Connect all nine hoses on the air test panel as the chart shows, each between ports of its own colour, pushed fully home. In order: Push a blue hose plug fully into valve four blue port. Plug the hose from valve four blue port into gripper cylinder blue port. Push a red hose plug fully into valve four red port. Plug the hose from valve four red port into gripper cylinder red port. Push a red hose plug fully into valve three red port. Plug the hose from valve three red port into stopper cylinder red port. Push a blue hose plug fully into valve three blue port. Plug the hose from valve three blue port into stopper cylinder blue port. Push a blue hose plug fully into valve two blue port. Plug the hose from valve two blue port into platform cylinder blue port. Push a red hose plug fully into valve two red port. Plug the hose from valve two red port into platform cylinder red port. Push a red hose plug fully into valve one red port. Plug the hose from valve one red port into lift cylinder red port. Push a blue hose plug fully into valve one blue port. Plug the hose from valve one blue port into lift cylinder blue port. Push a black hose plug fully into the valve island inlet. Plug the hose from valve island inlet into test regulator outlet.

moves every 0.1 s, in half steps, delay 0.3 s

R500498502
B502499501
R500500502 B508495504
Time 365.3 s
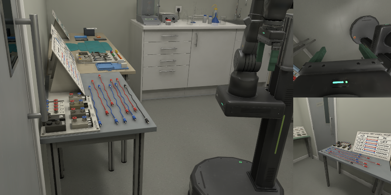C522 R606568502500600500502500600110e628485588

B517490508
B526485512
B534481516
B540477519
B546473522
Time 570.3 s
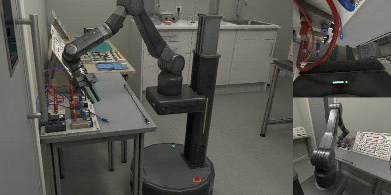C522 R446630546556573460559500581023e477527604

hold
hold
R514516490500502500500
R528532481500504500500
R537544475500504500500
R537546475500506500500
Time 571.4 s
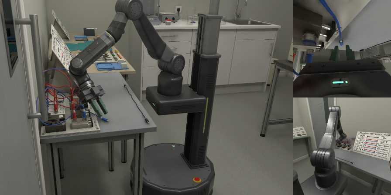C522 R455643539555572458562499578023e477531597

hold
hold
R500500502500502500477
hold
hold
R502500502
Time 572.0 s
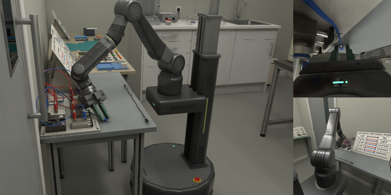C522 R456646538555572457562499578023e477533596

hold
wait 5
R502480502505498505500
R501460504510498512500
R501448504519496526500
R499448504527494538500
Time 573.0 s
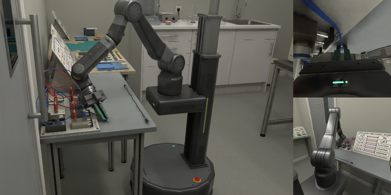C522 R456645538554573458562499578011e478532596

R493444505532494545500
R488442510534494547500
R486442511533492549500
R486442511533492551500
R484444511535494552500
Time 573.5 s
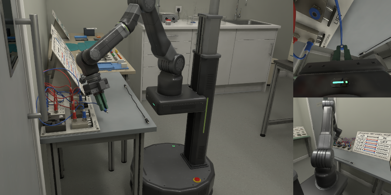C522 R455633539532592477559499580011e492522598

R480448510533494551500
R472454509533494551500
R462460509533492551500
R452468505531492553500
R446476504529494552500
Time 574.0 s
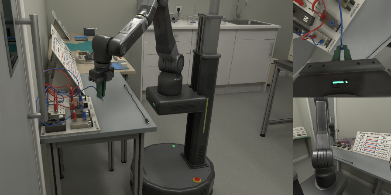C522 R449618542483598511554500584011e510515598

R444496506525494548500
R445518512521494539500
R456538516514496525500
R468548516508498514500
R477550514505500507500
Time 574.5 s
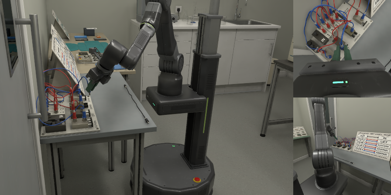C522 R435615543444577531549500587011e510520589

R484544511501500504500
R492534509
R499524504
R502514502
R502506502
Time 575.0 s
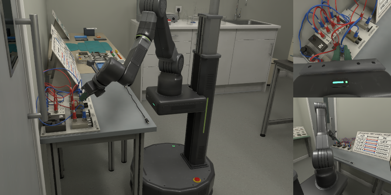C522 R429627546439571534548500588011e505526584

hold
hold
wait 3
R500502500
R500508498
R500510500
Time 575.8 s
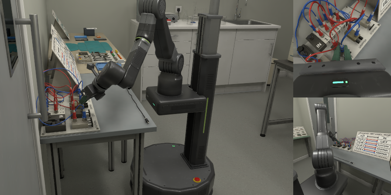C522 R429629546439571534548500588011e504527583

R502510502
R502512502
R502512502
R502510502
hold
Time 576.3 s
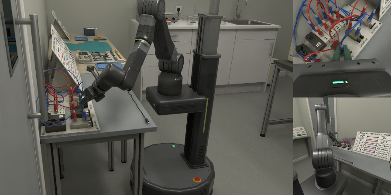C522 R429631546438571534548500588011e503528581

hold
R502512502
R503522505
R503528505
R501532504
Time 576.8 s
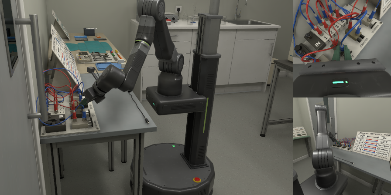C522 R429632546438571534548500588011e503529581

R501526504
R501524504
R501512504499500494500
R501502504
R501498504
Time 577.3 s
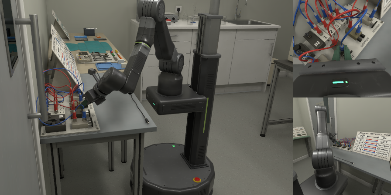C522 R429634546436569534548501588011e503530579

hold
hold
R503498505500500498512
hold
hold
hold
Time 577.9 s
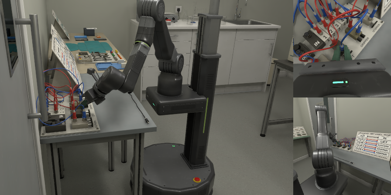C522 R429634546438571534548500588011e503529580

hold
hold
R509488496
R527470487
R543450480
R554436476498498500500
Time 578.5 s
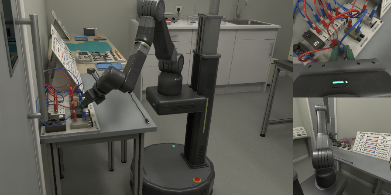C522 R430634546439571534548499588023e503529581

R558428483495488493500
R558422497493474482500
R545428521491460472500
R524446543490452466500
R503470568493450464500
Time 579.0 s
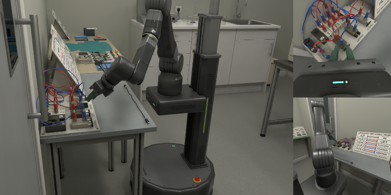C522 R442619540439574528542500591023e514518590

R486488585495450462500
R478496594499450461500
R475500597505450462500
R477500597507448465500
R477500597511448465500
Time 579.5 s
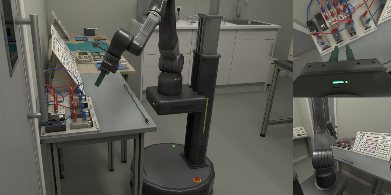C522 R445609556460592500499500600023e517505617

R477498599515448466500
R475500599519448467500
R483504599521448467500
R496508597524448470500
R515516590528448473500
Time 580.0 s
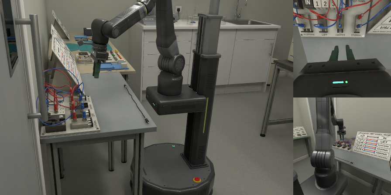C522 R438609582492600496454500589023e510504625

R539526581531448475500
R557532576533448478500
R565534574536448481500
R565536574538448485500
R566536572537448489500
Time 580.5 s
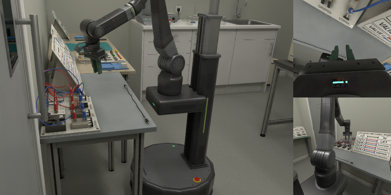C522 R442613605514597520418500557023e505506625

R564536571536450491500
R564534571536450495500
R564534571537450499500
R564534569536450501500
R553530561532454502500
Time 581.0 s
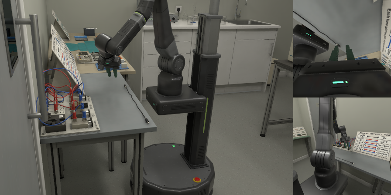C522 R459623624507582556401500514023e508506620

R542524549524464505500
R528516532516478503500
R513508515508490502500
R503502505
hold
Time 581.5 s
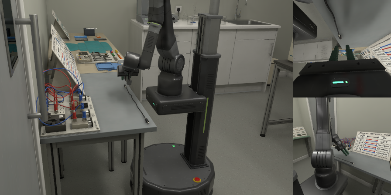C522 R473631640479563575403499474023e511508611

hold
hold
hold
hold
R500502500
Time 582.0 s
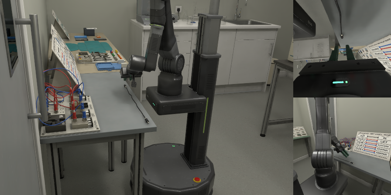C522 R474632640477562575404500472023e511509610

hold
R500500500
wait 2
R495514517
R489530535
R487540546500502500500
R487542546
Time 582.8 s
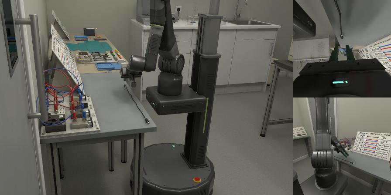C522 R474632640477562575404500471023e509509609

R489538537
R493532525
R497528516
R498524510
hold
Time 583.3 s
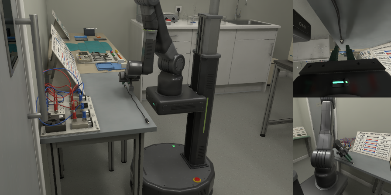C522 R471642651478562576404500473023e493517605

R502504502
hold
hold
R502500502500500500477
hold
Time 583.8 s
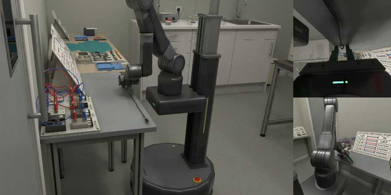C522 R470646652478561576404500472023e489520604

hold
hold
R500500502
hold
hold
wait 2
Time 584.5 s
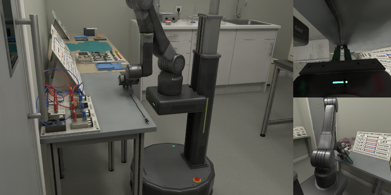C522 R470646653478561576404500472011e489520604

hold
R500474502496506499500
R500446498492514498500
R505428476484528499500
R506424446476540497500
R509428422472546497500
R512432409470548498500
R511434402471548501500
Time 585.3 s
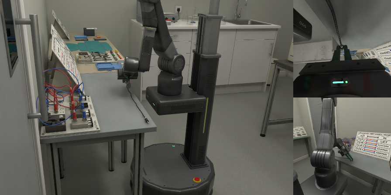C522 R470635649489568572401499487011e506507619

R509432400471548505500
R507434400470550506500
R503436399472550509500
R487446398471552513500
R469458394472554517500
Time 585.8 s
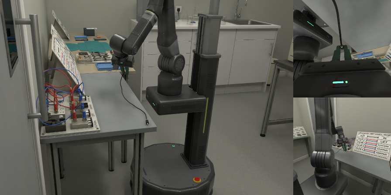C522 R473616624514586550404499530011e520501631

R449474396474554519500
R432490399476552520500
R423498404477550522500
R421500403481550525500
R421498403485552528500
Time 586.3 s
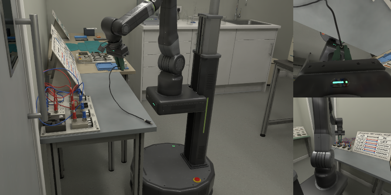C522 R465605597517597519429499570011e519501631

R420498405486552530500
R420500405488550532500
R422500408490548531500
R422500408494548531500
R422500408496550532500
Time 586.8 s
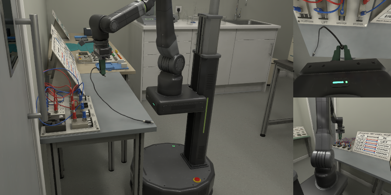C522 R444604572498600500467499595011e511505620

R424500408498548532500
R426498410500548533500
R425498412504548531500
R425500412506548530500
R425502414510546531500
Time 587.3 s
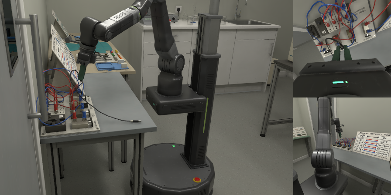C522 R426604550474596503507499600011e504512606

R430506421511544529500
R445530447510536522500
R462556474507526516500
R475568493506518511500
R484566501504512509500
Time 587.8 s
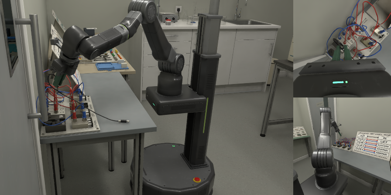C522 R405604526455585527550499586011e490541576

R487560504503508507500
R491554504503506505500
R495544503
R500530502
R502514502
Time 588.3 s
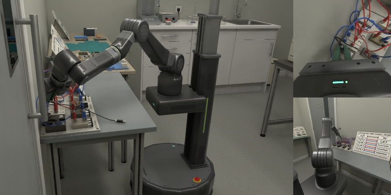C522 R399621524453580537562500579011e485554569

R502504502
R502500502
hold
hold
hold
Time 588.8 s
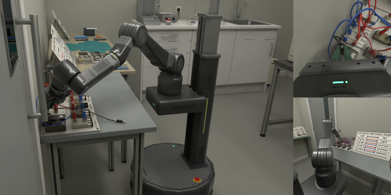C522 R398627524452579538562500578011e484556568

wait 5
R501496504
hold
R502496502
hold
hold
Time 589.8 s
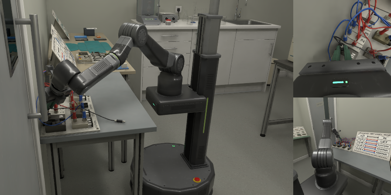C522 R398627524452579538562500578011e484555568

R502502502
R502506502
R502510502
R502510502
R502512502
R502512502
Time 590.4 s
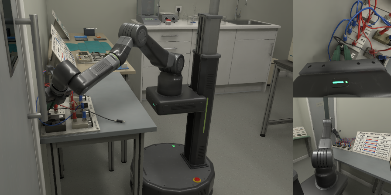C522 R398628524452579538562500578011e484556568

hold
R502508502
hold
hold
R501512504
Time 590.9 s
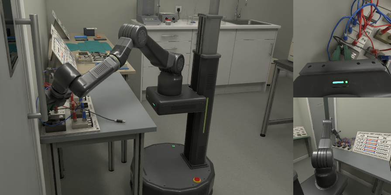C522 R398630524452579538562500578011e484557567

R503522505
R503528505
R501534504
R501530504
R503524505
